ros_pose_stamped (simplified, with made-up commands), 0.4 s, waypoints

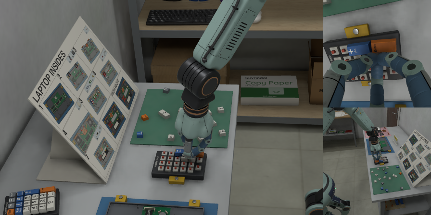R 461 210 50, 12 -13 -98, -71 68 -18, 0, tips 0 -7 148, 7 4 147, -7 4 147. Base. Camera 338 1250 960, 14 -80 -59, -99 -12 -8
pose: {position: {x: 0.4612, y: 0.2098, z: 0.0498}, orientation: {x: -0.393, y: 0.915, z: -0.083, w: 0.031}}
gripper: {position: 0.0000}
thumb: {thumb_x: 0.0000, thumb_y: -0.0072, thumb_z: 0.1476}
index: {index_x: 0.0066, index_y: 0.0036, index_z: 0.1473}
middle: {middle_x: -0.0068, middle_y: 0.0039, middle_z: 0.1470}
base: {forward: 0.0000, left: 0.0000, turn_left: 0.000}

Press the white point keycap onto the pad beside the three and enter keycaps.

pose: {position: {x: 0.4917, y: 0.0719, z: 0.0661}, orientation: {x: -0.306, y: 0.951, z: -0.033, w: 0.010}}
gripper: {position: 0.0265}
thumb: {thumb_x: 0.0000, thumb_y: -0.0216, thumb_z: 0.1462}
index: {index_x: 0.0178, index_y: 0.0110, index_z: 0.1464}
middle: {middle_x: -0.0180, middle_y: 0.0111, middle_z: 0.1459}
base: {forward: 0.0002, left: 0.0001, turn_left: 0.000}
